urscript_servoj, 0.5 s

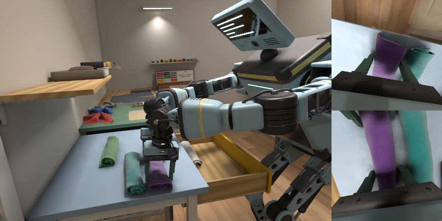R joints 115 -7 -83 33 -93 72 -52, 679 51 779, 11 27 -96, 99 0 11, 65. L joints 120 23 -94 61 87 -77 -52, 680 188 779, 11 -4 -99, 99 0 11, 71. Torso joints 310. Base. Camera 749 766 1162, -17 -95 -25, -98 19 -5
servoj([2.0050, -0.1244, -1.4541, 0.5805, -1.6175, 1.2615, -0.9121]) # right
rq_move(104) # right
servoj([2.0872, 0.4092, -1.6408, 1.0591, 1.5266, -1.3460, -0.9145]) # left
rq_move(90) # left
set_torso([0.310])
set_base([0.000, 0.000, 0.0000])

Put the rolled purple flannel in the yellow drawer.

servoj([2.0045, -0.1232, -1.4536, 0.5819, -1.6172, 1.2609, -0.9119]) # right
rq_move(118) # right
servoj([2.0858, 0.4094, -1.6405, 1.0589, 1.5258, -1.3450, -0.9147]) # left
rq_move(104) # left
